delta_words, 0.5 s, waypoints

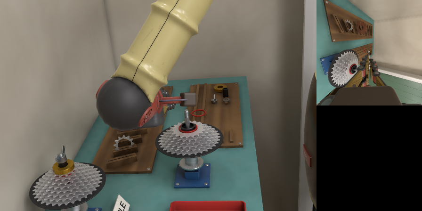R -32 382 827, 18 42 89, 2 -91 42, 1. Base. Camera 577, -5 43 90, 99 12 0

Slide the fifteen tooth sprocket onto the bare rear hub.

R right 32 down 26 near 39 tipaway 18 cw 5 tipright 1 close 1
